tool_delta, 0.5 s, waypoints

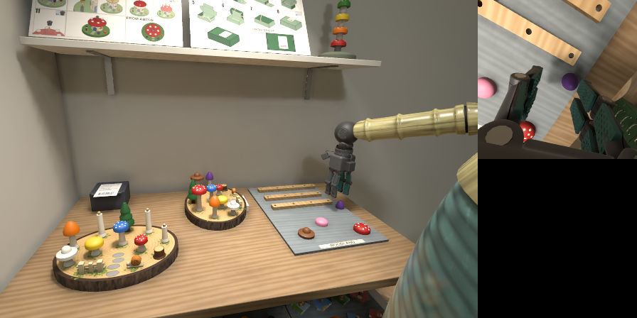R 404 389 908, 0 100 0, 89 0 45, 53. Base. Camera 480, 1 29 96, 100 -4 0

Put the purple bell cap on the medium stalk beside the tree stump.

R498529519499500499500 B500500500
